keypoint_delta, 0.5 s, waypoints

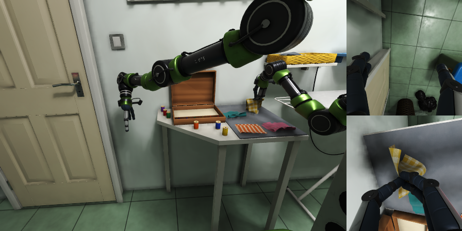R 522 321 1007, -2 97 26, 6 26 -96, 0, tips 0 -9 144, 12 0 146, -12 1 146. L -259 382 827, 0 100 0, 7 0 -100, 126, tips 0 75 145, 12 -74 147, -12 -74 147. Base. Camera 1200, -1 39 92, 100 4 0

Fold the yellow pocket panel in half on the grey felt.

R504542439497474552497483555t500526485i500479487m500479487 L500500500 B500500500
